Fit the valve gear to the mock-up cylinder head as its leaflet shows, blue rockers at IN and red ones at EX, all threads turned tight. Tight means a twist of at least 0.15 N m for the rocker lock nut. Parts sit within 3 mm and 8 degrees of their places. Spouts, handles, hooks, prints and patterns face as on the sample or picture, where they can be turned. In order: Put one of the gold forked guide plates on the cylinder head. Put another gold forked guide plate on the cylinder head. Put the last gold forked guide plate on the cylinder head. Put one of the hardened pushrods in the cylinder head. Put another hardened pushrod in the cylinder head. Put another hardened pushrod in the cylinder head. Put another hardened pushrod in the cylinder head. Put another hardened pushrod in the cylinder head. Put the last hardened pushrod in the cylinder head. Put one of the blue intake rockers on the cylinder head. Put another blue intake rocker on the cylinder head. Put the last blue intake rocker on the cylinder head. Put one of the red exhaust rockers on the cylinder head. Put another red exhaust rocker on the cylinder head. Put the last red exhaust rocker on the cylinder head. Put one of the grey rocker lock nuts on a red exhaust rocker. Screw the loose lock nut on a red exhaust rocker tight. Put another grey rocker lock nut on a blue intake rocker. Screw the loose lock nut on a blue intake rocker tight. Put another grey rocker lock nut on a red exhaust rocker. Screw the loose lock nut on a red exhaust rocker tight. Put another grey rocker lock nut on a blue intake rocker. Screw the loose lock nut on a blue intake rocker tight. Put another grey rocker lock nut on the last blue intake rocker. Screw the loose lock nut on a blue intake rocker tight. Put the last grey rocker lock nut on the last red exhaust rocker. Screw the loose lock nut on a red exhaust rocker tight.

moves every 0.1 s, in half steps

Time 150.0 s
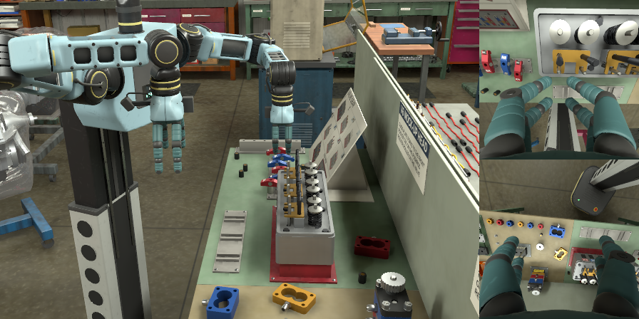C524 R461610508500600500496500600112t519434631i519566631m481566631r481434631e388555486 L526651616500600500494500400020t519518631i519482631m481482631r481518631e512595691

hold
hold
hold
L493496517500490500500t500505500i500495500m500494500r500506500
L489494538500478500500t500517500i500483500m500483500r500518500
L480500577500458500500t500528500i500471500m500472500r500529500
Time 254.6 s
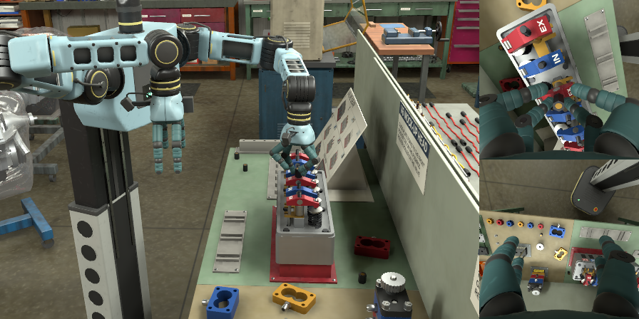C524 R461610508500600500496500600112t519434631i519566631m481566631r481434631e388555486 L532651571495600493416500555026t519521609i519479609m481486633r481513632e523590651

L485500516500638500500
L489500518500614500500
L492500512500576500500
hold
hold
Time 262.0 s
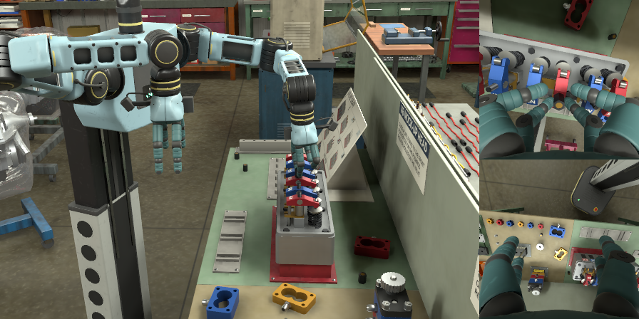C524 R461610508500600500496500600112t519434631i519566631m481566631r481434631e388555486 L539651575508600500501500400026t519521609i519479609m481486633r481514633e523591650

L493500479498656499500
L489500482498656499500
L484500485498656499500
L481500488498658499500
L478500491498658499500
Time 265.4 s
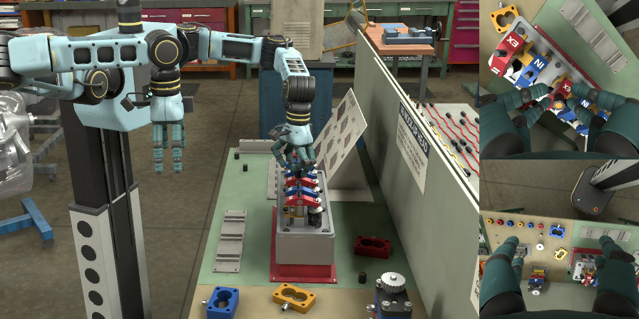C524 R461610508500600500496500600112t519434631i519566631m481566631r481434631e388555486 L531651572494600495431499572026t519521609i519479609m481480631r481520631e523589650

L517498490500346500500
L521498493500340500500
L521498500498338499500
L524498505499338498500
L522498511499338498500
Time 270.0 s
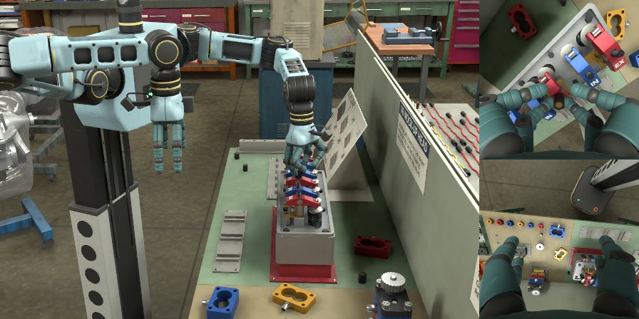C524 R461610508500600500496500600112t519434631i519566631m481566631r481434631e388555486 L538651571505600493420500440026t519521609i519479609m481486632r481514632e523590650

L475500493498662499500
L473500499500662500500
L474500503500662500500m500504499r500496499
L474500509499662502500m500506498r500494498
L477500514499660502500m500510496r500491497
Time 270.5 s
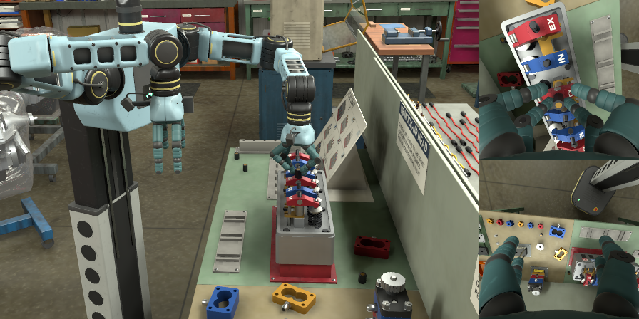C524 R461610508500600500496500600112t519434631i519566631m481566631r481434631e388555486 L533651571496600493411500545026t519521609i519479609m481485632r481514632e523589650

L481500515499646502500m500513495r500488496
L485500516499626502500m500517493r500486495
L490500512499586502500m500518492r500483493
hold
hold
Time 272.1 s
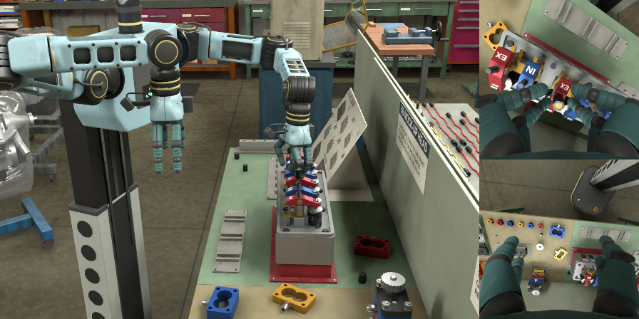C524 R461610508500600500496500600112t519434631i519566631m481566631r481434631e388555486 L530651573492600497460499591026t519521609i519479609m481480632r481521632e523589650

Lr500499500
Lr500499499
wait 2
L499486504
L498472506500498500500
L493456523500488500500
L489452547500472500500
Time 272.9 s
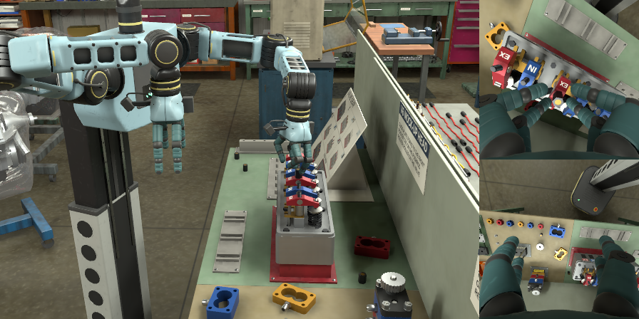C524 R461610508500600500496500600112t519434631i519566631m481566631r481434631e388555486 L530648574492600497458499591026t519521609i519479609m481481631r481519631e523588651

L481464588500444500500e498476593
L475482624500416500500
L466502653500396500500
L462514666500386500500
L459528671499382502500
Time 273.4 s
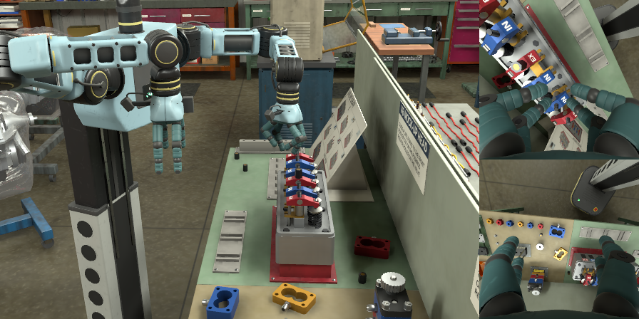C524 R461610508500600500496500600112t519434631i519566631m481566631r481434631e388555486 L526644596496600493418501557026t519521609i519479609m481481631r481519631e520585676

L459542669501382502500
L457560669501382502500
L459574669501382502500
L459582669501382502500
L460586667502384501500
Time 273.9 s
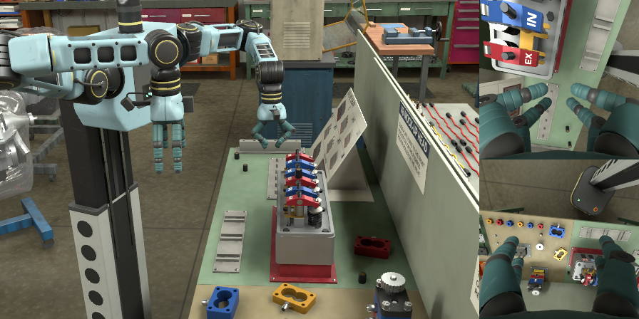C524 R461610508500600500496500600112t519434631i519566631m481566631r481434631e388555486 L519656629502600491402500479026t519521609i519479609m481481631r481519631e499586707

L458586667502384501500
L458586665502384501500
L458586665502384501500e377464550
L460586666502386501500e390464535
L460586666502386501500e406472523
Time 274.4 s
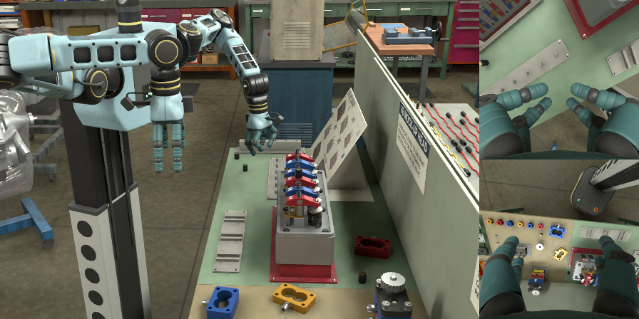C524 R461610508500600500496500600112t519434631i519566631m481566631r481434631e388555486 L512674662507600495447499415026t519521609i519479609m481481631r481519631e473579721

L460586666502384501500e425478514
L461584664502384499500e441486508
L463580656502388499500e457492506
L466570638502402499500e474500503
L472560617502420501500e482506503
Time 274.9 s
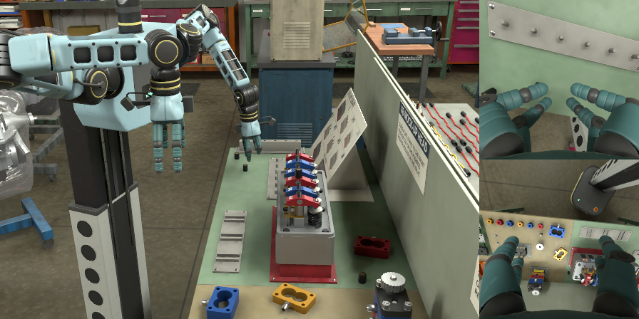C524 R461610508500600500496500600112t519434631i519566631m481566631r481434631e388555486 L505690694509600501521499402026t519521609i519479609m481481631r481519631e462577723

L479542586502444501500e496506501
L486528554502464501500e506502500
L492514529
hold
L499500504
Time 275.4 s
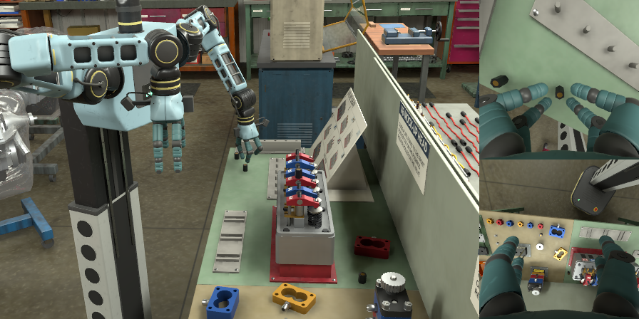C524 R461610508500600500496500600112t519434631i519566631m481566631r481434631e388555486 L502697706507600504546500411026t519521609i519479609m481481631r481519631e462577723

hold
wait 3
L499498498
L499498496
hold
L499500498
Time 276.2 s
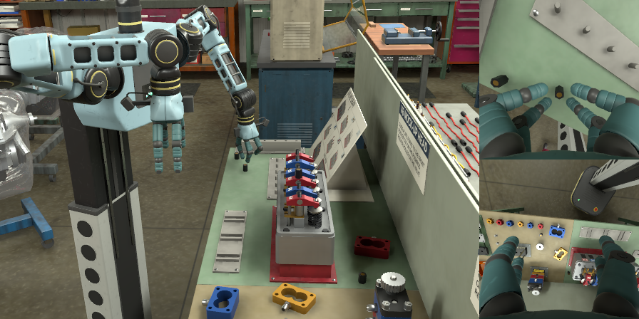C524 R461610508500600500496500600112t519434631i519566631m481566631r481434631e388555486 L502696705507600504546500411026t519521609i519479609m481481631r481519631e462577723

hold
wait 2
L498506501500498500500
L498516501
L498534499e541510495
L500546500499498498500e557516491
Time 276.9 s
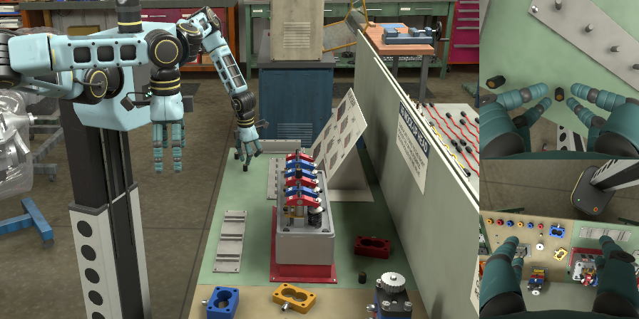C524 R461610508500600500496500600112t519434631i519566631m481566631r481434631e388555486 L502700706507600504547500412026t519521609i519479609m481481631r481519631e464578723

L500544500e557516489
L498534499
L497520497500500500500
hold
L498502499
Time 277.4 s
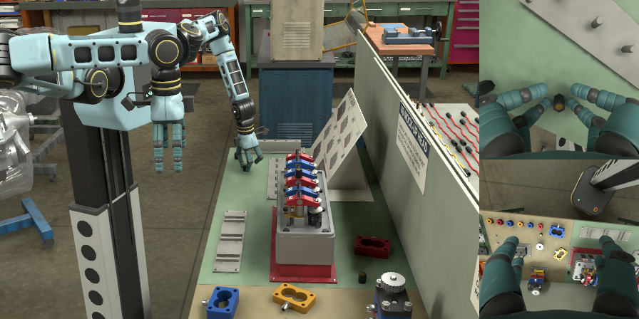C524 R461610508500600500496500600112t519434631i519566631m481566631r481434631e388555486 L502705705508600504548500412026t519521609i519479609m481481631r481519631e472581721

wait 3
Lm500507500r500493500
hold
hold
Lm500504500r500496500
Lm500507499r500493499
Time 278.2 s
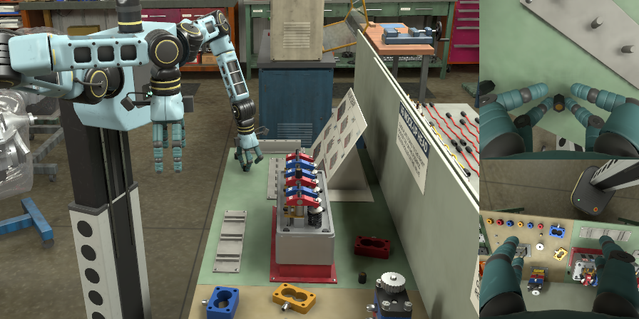C524 R461610508500600500496500600112t519434631i519566631m481566631r481434631e388555486 L502705706508600504548500412026t519521609i519479609m481485632r481515632e472581721

Lm500509498r500491499
Lm500511497r500489498
Lm500512495r500487496
Lm500514494r500486494
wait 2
L498488499
Re500502500 L499472498500498500500e487478502
L503444484500494500500
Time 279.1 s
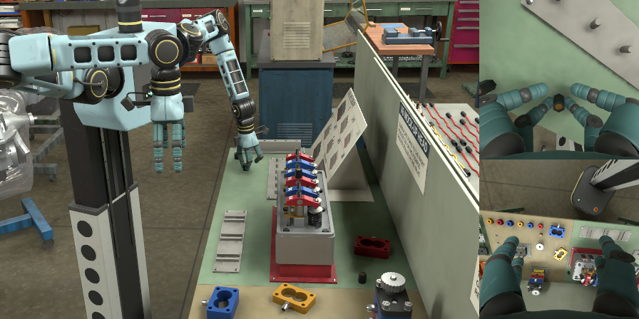C524 R461610508500600500496500600112t519434631i519566631m481566631r481434631e388555486 L503704705508600504548500412026t519521609i519479609m481486632r481514632e471580721

L508422467500484500500
L520406431500460500500
L530400396500434500500
L538400367500414500500
L543400352500404500500
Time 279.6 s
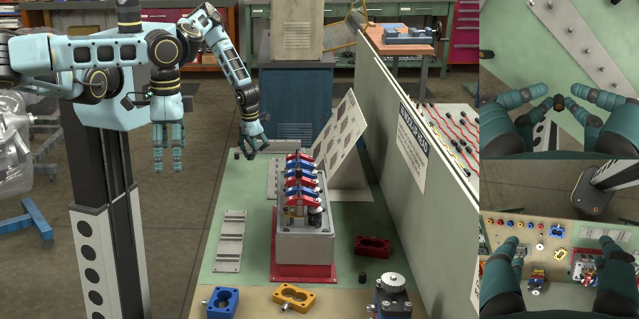C524 R461610508500600500496500600112t519434631i519566631m481566631r481434631e388555486 L507687691506600506571500430026t519521609i519479609m481486632r481514632e466575722

L547400345500402500500
L548400343500402500500
L548400343500402500500
L546400342500402500500
L546400342500400500500
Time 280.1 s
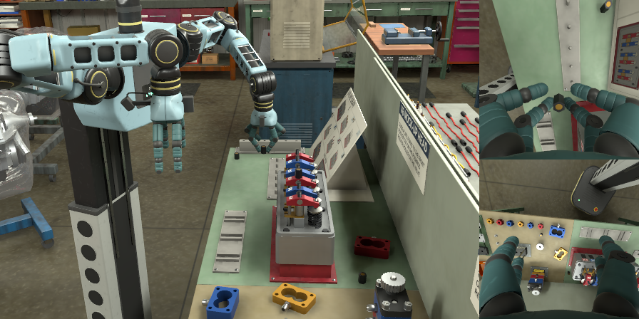C524 R461610508500600500496500600112t519434631i519566631m481566631r481434631e388555486 L516667661501600509599500489026t519521609i519479609m481486632r481514632e482583718

L546400342500400500500
L546400341500400500500e635508402
L546402341500402500500e628492387
L544416340500400500500e615490377
L543434344498400499500e597492372
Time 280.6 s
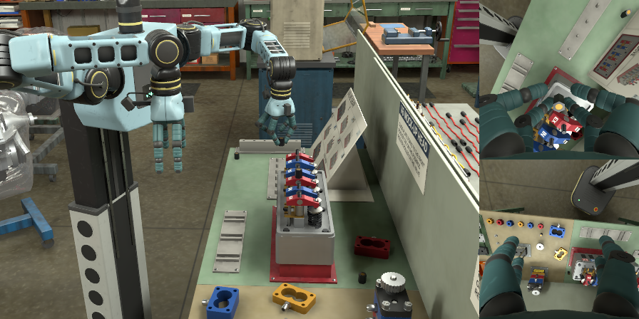C524 R461610508500600500496500600112t519434631i519566631m481566631r481434631e388555486 L526649630495600508584500554026t519521609i519479609m481486632r481514632e508585698

L539460357498408499500e577498379
L534482376498422499500e558498394
Re500498500 L524494409498444499500e538502419
L515500442498464499500
L508500471499480498500
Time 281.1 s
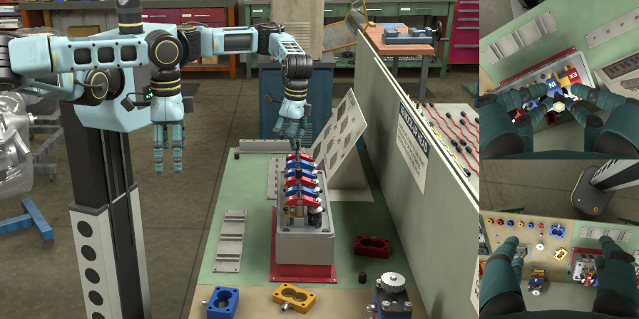C524 R461610508500600500496500600112t519434631i519566631m481566631r481434631e388555486 L532644606492600505547500588026t519521609i519479609m481486632r481514632e520584678

hold
hold
L500500500498500499500
hold
hold
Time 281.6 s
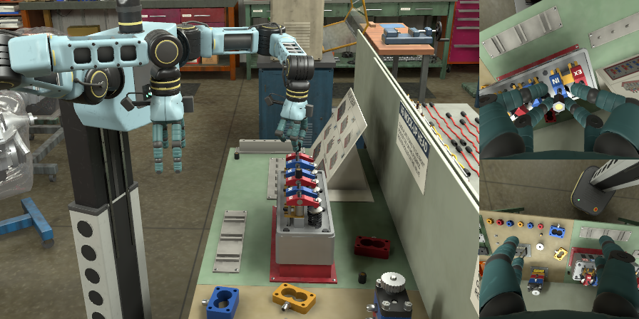C524 R461610508500600500496500600112t519434631i519566631m481566631r481434631e388555486 L533644604492600504544500590026t519521609i519479609m481486632r481514632e520584677

hold
hold
L497498503
L496498505
hold
hold
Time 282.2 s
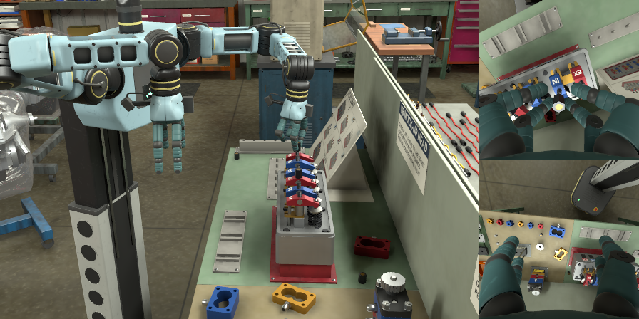C524 R461610508500600500496500600112t519434631i519566631m481566631r481434631e388555486 L532644605492600504544500590026t519521609i519479609m481486632r481514632e520584677

hold
L499506502
L499512502
L499520502
L499524502
L499526502
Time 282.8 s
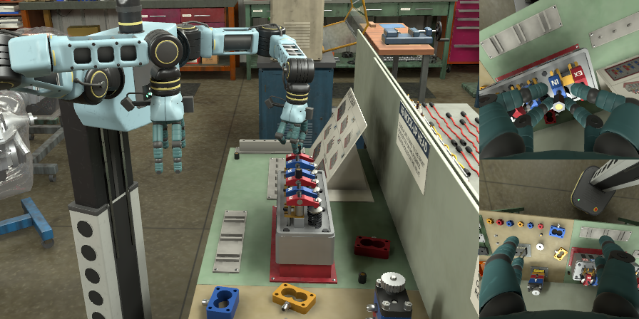C524 R461610508500600500496500600112t519434631i519566631m481566631r481434631e388555486 L533647605492600504544500590026t519521609i519479609m481486632r481514632e520585677

L499526502
L499522504
L499518502
hold
hold
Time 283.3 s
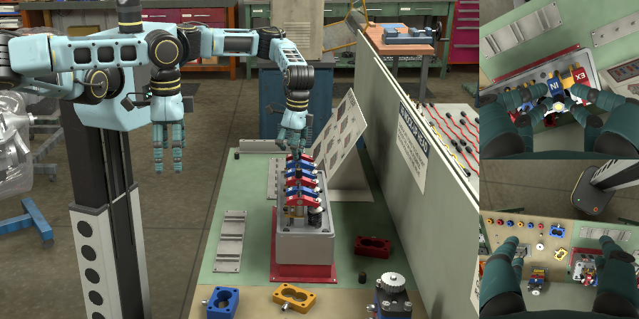C524 R461610508500600500496500600112t519434631i519566631m481566631r481434631e388555486 L533651605492600504544500590026t519521609i519479609m481486632r481514632e520587677

Lm500504498r500498498
Lm500505497r500497497
Lm500507496r500496496
Lm500510496r500493496
L499500504500516500500m500512496r500491497
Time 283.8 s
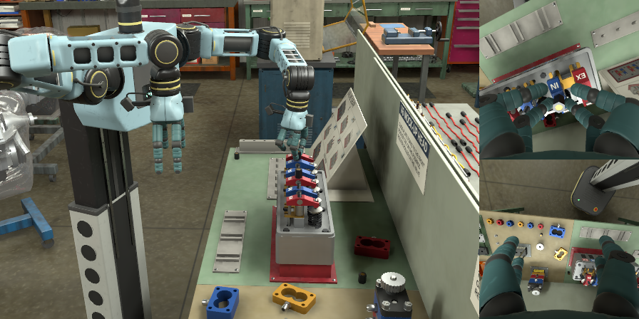C524 R461610508500600500496500600112t519434631i519566631m481566631r481434631e388555486 L533651605492600504544500590026t519521609i519479609m481486631r481515630e520587677

L502500509500544500500m500513496r500489498
L507500512500580500500
L510500515500616500500
L515500515500640500500m500502500r500497500
L518502511500654500500m500504500r500496499e502492494
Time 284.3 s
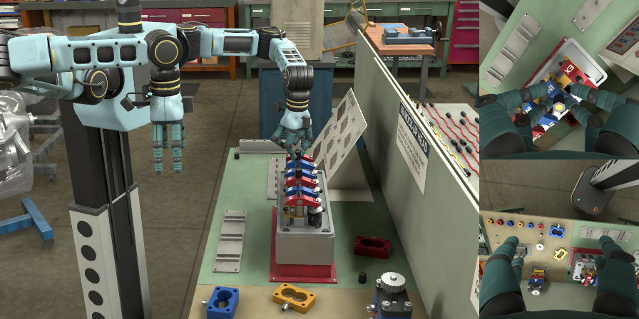C524 R461610508500600500496500600112t519434631i519566631m481566631r481434631e388555486 L534651606495600507584500554026t519521609i519479609m481486631r481514632e520587677

L521502506500660500500m500506499r500494498e504488495
L520502502501662498500m500509498r500492497e501488496
L520500497501662498500m500511496r500490496e503490497
L519498491501662498500m500512495r500488495
L516500488500662500500
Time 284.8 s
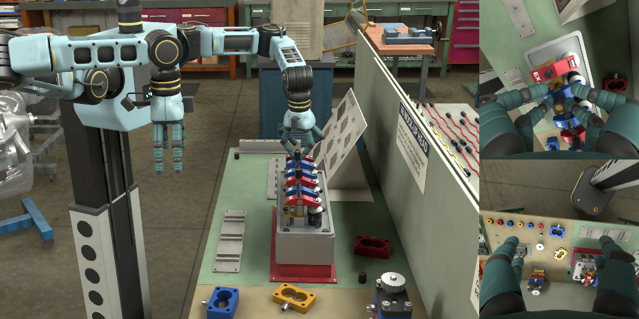C524 R461610508500600500496500600112t519434631i519566631m481566631r481434631e388555486 L539651607504600507586500449026t519521609i519479609m481486632r481515632e520585676

L513500483500662500500
L507500481500662500500
L502500480500662500500e500492500
L497500480498662499500
L492500479498662499500
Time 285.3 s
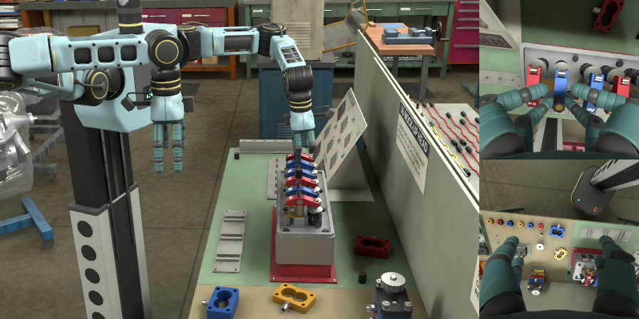C524 R461610508500600500496500600112t519434631i519566631m481566631r481434631e388555486 L541652602508600500493500400026t519521609i519479609m481486632r481514631e520584676

L487500482498662499500
L482498484498662499500
L479500488500662500500
L477500493500662500500
L476500497500662500500e501498496
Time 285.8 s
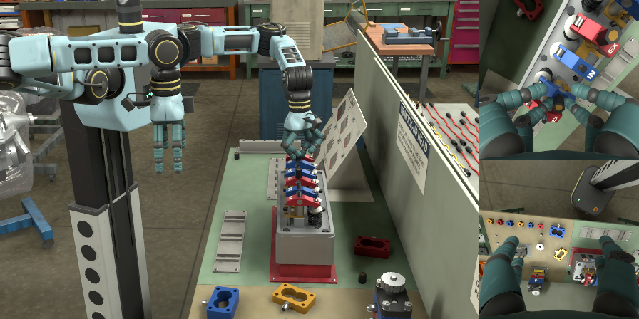C524 R461610508500600500496500600112t519434631i519566631m481566631r481434631e388555486 L538652599503600492407500462026t519521609i519479609m481486632r481514631e520584677

L474500503499662502500e501498496
L475498507499660502500e501496496
L478500512499660502500m500503499r500498500e501500496
L481498515499650502500m500505498r500497500e501500496
L485500516500632500500m500507497r500495499e501500496
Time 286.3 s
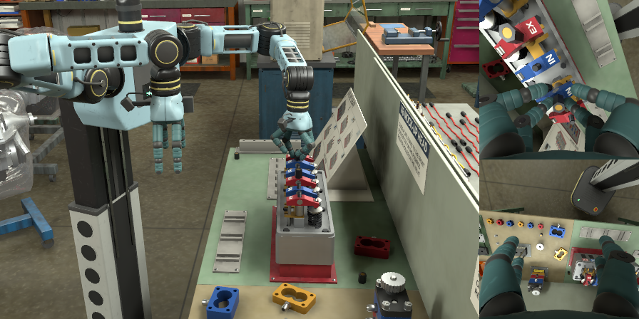C524 R461610508500600500496500600112t519434631i519566631m481566631r481434631e388554486 L534652599495600494424500565026t519521609i519479609m481485632r481515632e520584677

L490500514500598500500m500510496r500492498e502500494
L493500510500560500500m500513495r500491497e501500498
Lm500515495r500489496e501500498
hold
hold
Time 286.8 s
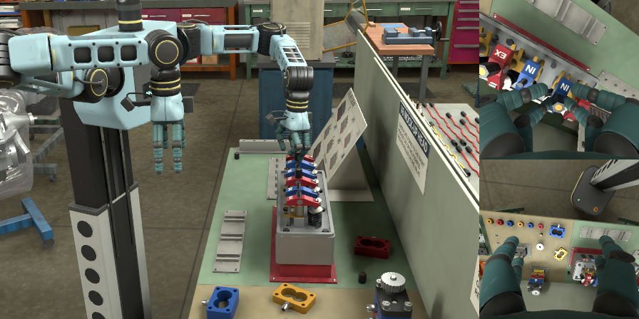C524 R461610508500600500496500600112t519434631i519566631m481566631r481434631e388554486 L533652601492600497459500591026t519521609i519479609m481485632r481514632e520584677

hold
Lm500494500r500505500
Lm500491500r500509500
Lm500490499r500511500
Lr500506500
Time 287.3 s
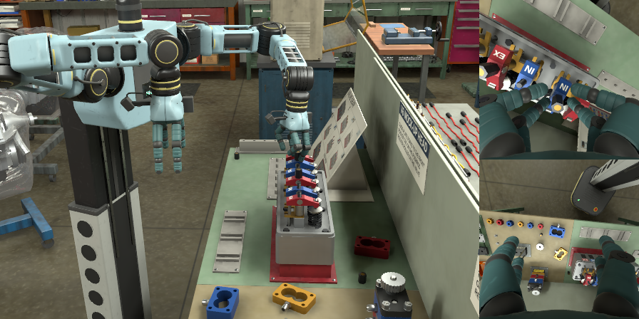C524 R461610508500600500496500600112t519434631i519566631m481566631r481434631e388554486 L532652601492600497459500591026t519521609i519479609m481477632r481522632e520584677

Lm500500499r500500499
Lm500504500r500497499
hold
Lr500498500
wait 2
L501496496500470500500
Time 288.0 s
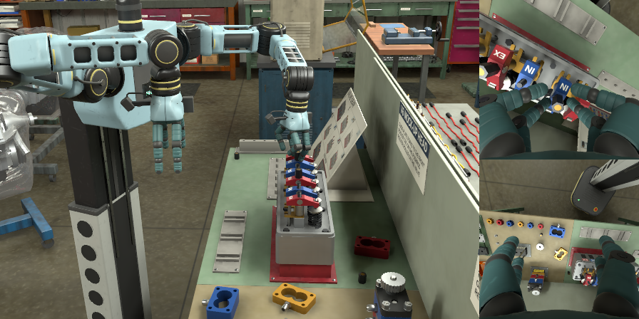C524 R461610508500600500496500600112t519434631i519566631m481566631r481434631e388554486 L532652601492600497459500591026t519521609i519479609m481480631r481520631e520584677

L502492492500438500500
L508492488500396500500
L512494487500368500500
L517498490498350499500
L521498493498342499500e500498500
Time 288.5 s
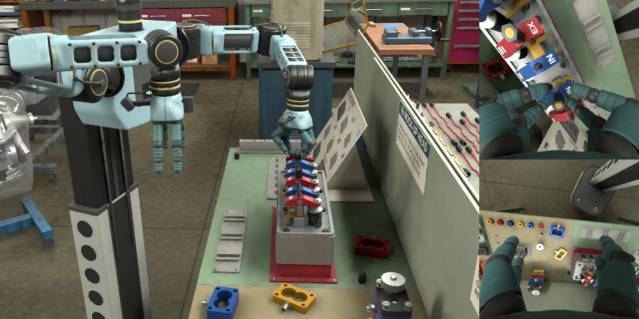C524 R461610508500600500496500600112t519434631i519566631m481566631r481434631e388554486 L535651599496600493412499547026t519521609i519479609m481480631r481520631e520584677

L521498498498340499500
L522498504500340500500
L521500508500340500500
L519500514501338498500
L516500517501338498500
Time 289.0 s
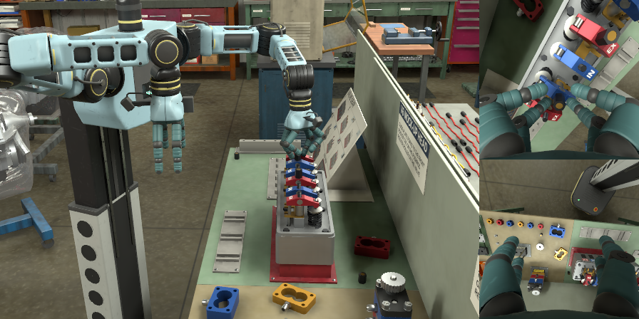C524 R461610508500600500496500600112t519434631i519566631m481566631r481434631e388554486 L539651599504600493418500443026t519521609i519479609m481480631r481520631e520584677

L511498520501338498500e501500498
L508498523501338498500e501500496
L503498526501338498500e501500496
L497500526500338500500e501504498
L491500524500338500500e501504496
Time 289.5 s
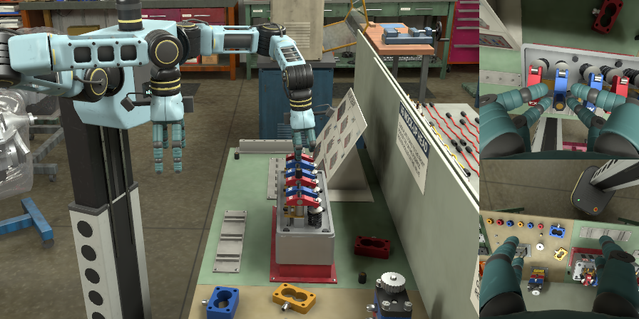C524 R461610508500600500496500600112t519434631i519566631m481566631r481434631e388554486 L541651604508600501515500401026t519521609i519479609m481480631r481520631e520585677

L485500523500338500500e501504496
L482498520500338500500
L479498515502338501500
L478498510502338501500
L476500505502340501500
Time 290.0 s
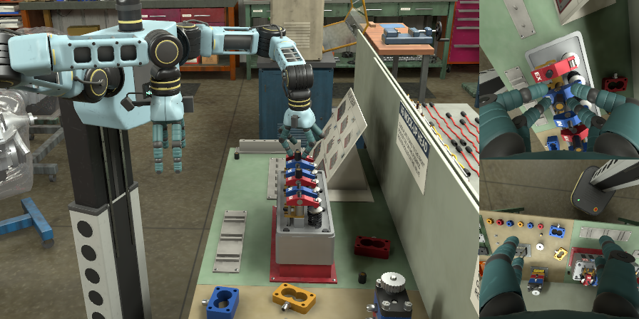C524 R461610508500600500496500600112t519434631i519566631m481566631r481434631e388554486 L538651607502600508595500470026t519521609i519479609m481480631r481520631e520586677

L475500501501340498500
L476500497500340500500e500504500
L478500491500342500500
L482498489500358500500
L486498490500382500500
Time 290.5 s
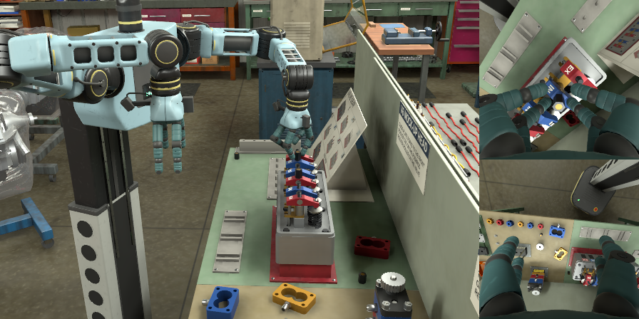C524 R461610508500600500496500600112t519434631i519566631m481566631r481434631e388555486 L533651606494600506572500569026t519521609i519479609m481480631r481520631e520587677

L492500493500422500500
L495500496499458502500
hold
hold
hold
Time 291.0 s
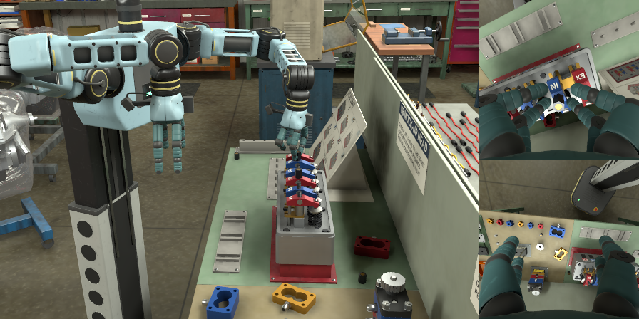C524 R461610508500600500496500600112t519434631i519566631m481566631r481434631e388555486 L533651605492600504544500590026t519521609i519479609m481480631r481520631e520588677

hold
Lm500509500r500491500
hold
hold
Lm500507499r500494499
Lm500511498r500491498
Lm500514496r500488496
Lm500517494r500485495
Lm500518493r500483493
Lr500482493
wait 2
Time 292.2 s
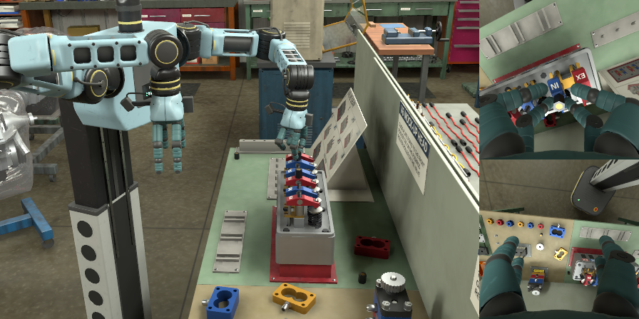C524 R461610508500600500496500600112t519434631i519566631m481566631r481434631e388555486 L533651605492600504544500590026t519521609i519479609m481486633r481514632e520588677

L500500506500528500500
L504500509500562500500
L508500515500602500500
L515500515500632500500
L519500514501650498500
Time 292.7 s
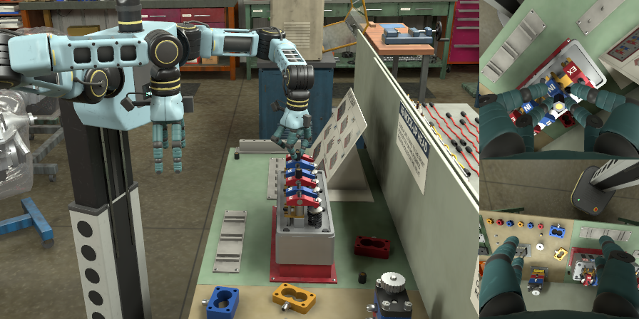C524 R461610508500600500496500600112t519434631i519566631m481566631r481434631e388555486 L534651606494600507579501562026t519521609i519479609m481486633r481514632e520588677

L522500509501658498500e501490496
L522500504501660498500e501488496
L523500498500662500500e502484499
L521500493500662500500
L518500489500662500500
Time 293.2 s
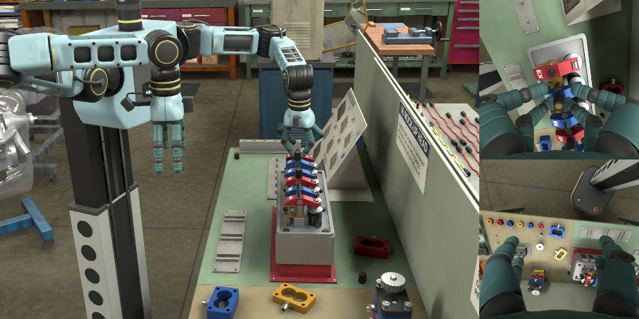C524 R461610508500600500496500600112t519434631i519566631m481566631r481434631e388554486 L539651607503600508591500459026t519521609i519479609m481486633r481514632e520585677

L515500484500662500500
L510500480501662498500
L506500479498662499500
L500500477498662499500e500492500
L496500478498660499500
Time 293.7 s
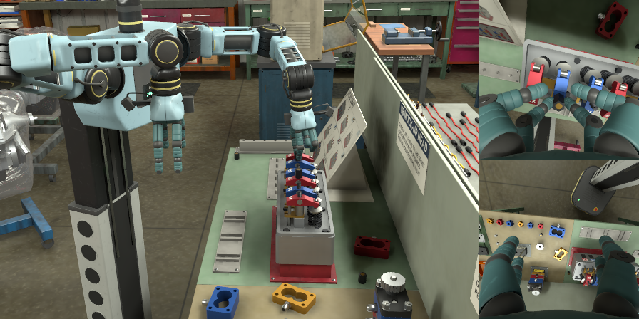C524 R461610508500600500496500600112t519434631i519566631m481566631r481434631e388555486 L541651603508600500503500400026t519521609i519479609m481486633r481514632e520585677

L490500478498660499500
L485500481498662499500
L480500484498662499500
L476500489498662499500
L474500495498662499500e500498500
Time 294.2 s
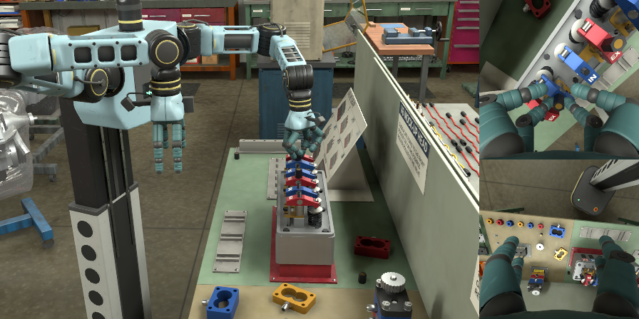C524 R461610508500600500496500600112t519434631i519566631m481566631r481434631e388554486 L539651599504600493412500452026t519521609i519479609m481486633r481514632e520584677

L473500499500662500500e501496496
L474500505500662500500e502496494
L474500509500660500500e502500494
L477500514499658502500e501500496
L483500516499642502500e501500496
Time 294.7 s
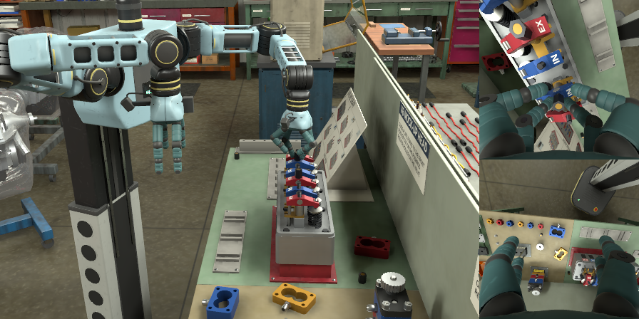C524 R461610508500600500496500600112t519434631i519566631m481566631r481434631e388554486 L534651599495600493418500557026t519521609i519479609m481486633r481513632e520584677

L487500517499618502500e501500496
L490500512500578500500e501500496
L495500509500542500500e501500496
hold
hold
